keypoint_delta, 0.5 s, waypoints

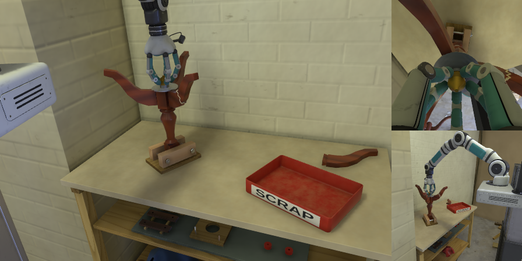R -133 305 1083, 0 100 0, -18 0 -98, 30, tips 0 -22 147, 21 -7 147, 14 19 147, -14 19 147, -21 -7 147. Base. Camera 626, -3 42 90, 100 8 0

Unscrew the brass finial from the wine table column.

R500500500487501480512501520t500520490i474508484m484478484r516478484l526508484
